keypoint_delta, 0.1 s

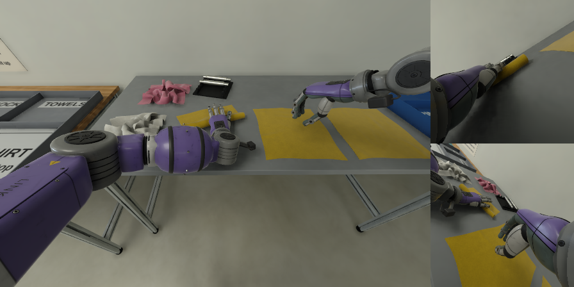R 256 275 372, -10 99 14, -57 -17 81, 19, tips 15 30 124, 21 64 125, 4 63 125, -13 64 122. L 22 413 471, -3 84 53, 15 53 -83, 30, tips 56 -103 76, 27 -143 97, 4 -153 102, -17 -143 100. Base. Head 0 46. Camera 1238, 0 72 70, 100 0 0

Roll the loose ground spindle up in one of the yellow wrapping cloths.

R500500500497500503502502496t500500500i500500500m500500500r500500500 L503485493498503494495499502t500499499i500500500m500499499r500501500 E500499
